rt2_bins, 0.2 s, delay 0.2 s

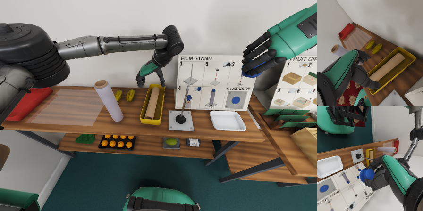R 480 -243 350, 59 -3 -81, -44 82 -35, 33, tips 15 24 124, 21 72 126, 5 73 125, -12 65 122, -28 67 110. L 580 87 197, 8 -9 -99, -24 -97 7, 88, tips 15 5 124, 21 -98 125, 4 -98 125, -13 -98 122, -27 -97 106. Base. Head 6 39. Camera 165 9 503, 66 8 -74, 11 -99 -2

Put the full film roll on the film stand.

0 128 128 128 128 128 128 206 128 128 128 128 128 128 128 128 128 128 128 128 128 128 128 120 141 150 121 116 106 21 128 128 128 128 128 128 128 128 128 128 128 128 128 128 128 128 128 128 128 128
